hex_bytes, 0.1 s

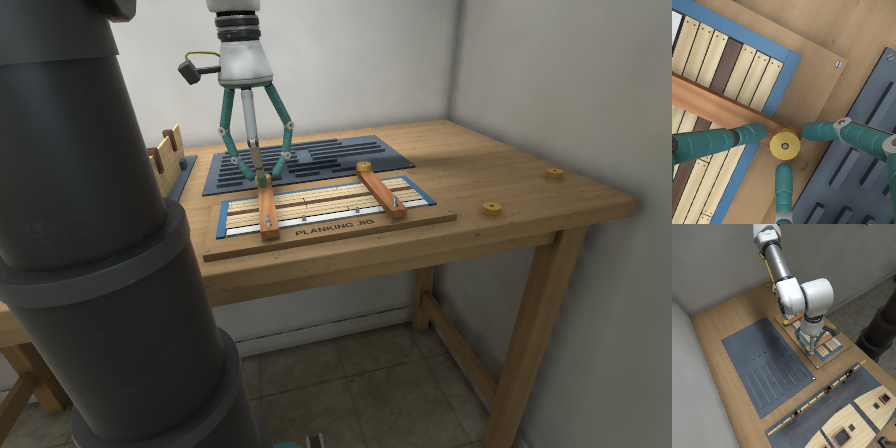R -136 205 549, 0 100 0, -15 0 99, 35, tips 0 -24 199, 21 12 200, -20 12 200. Base. Camera 1070, -3 49 87, 100 6 0

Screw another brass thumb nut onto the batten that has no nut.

8067FE8047FD8037BBCDC800800800800800800800800800800800800
